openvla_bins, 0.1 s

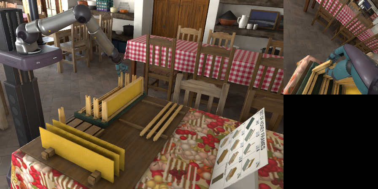R -160 -154 1661, -4 86 51, 50 -43 76, 15, tips 15 32 124, 24 61 126, 7 62 125, -10 43 56, -22 41 51. Base. Camera 1526, 5 -89 -45

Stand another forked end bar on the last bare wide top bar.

128 117 120 128 128 128 68 128 128 128 128 127 128 128 128 128 128 127 129 129 127 131 128 128 128
